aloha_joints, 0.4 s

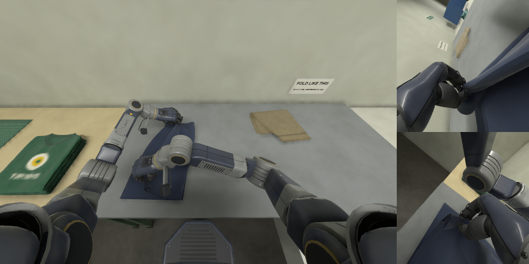R joints -1 48 -70 98 53 -64 -7, 300 202 984, 0 18 -98, -1 98 18, 0, tips 15 43 122, 20 58 125, 4 56 124, -12 52 122, -27 54 109. L joints 28 53 -45 51 -92 71 81, 639 129 942, 38 -26 -89, 3 96 -27, 0, tips 16 -44 122, 21 -59 125, 4 -59 125, -13 -55 122, -27 -57 109. Torso joints 636. Base. Head 0 50. Camera 112 2 1493, 64 0 -77, 0 -100 0
[0.492, 0.932, -0.790, 0.889, -1.602, 1.239, 1.410, 0.00, 0.016, -0.044, 0.122, 0.021, -0.059, 0.125, 0.004, -0.059, 0.125, -0.013, -0.055, 0.122, -0.027, -0.057, 0.109, -0.025, 0.838, -1.216, 1.719, 0.928, -1.113, -0.120, 0.00, 0.015, 0.043, 0.122, 0.020, 0.058, 0.125, 0.004, 0.056, 0.124, -0.012, 0.052, 0.122, -0.027, 0.054, 0.109, 0.636, 0.000, 0.000, 0.000, 0.003, 0.870]

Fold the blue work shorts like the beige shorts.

[0.547, 0.978, -0.952, 0.879, -1.457, 1.177, 1.387, 0.00, 0.018, -0.062, 0.114, 0.020, -0.046, 0.120, 0.004, -0.053, 0.122, -0.013, -0.055, 0.121, -0.027, -0.056, 0.109, -0.061, 0.856, -1.213, 1.686, 0.926, -1.122, -0.106, 0.00, 0.018, 0.062, 0.114, 0.020, 0.044, 0.120, 0.004, 0.052, 0.122, -0.012, 0.053, 0.122, -0.027, 0.054, 0.109, 0.636, 0.000, 0.000, 0.000, 0.003, 0.870]
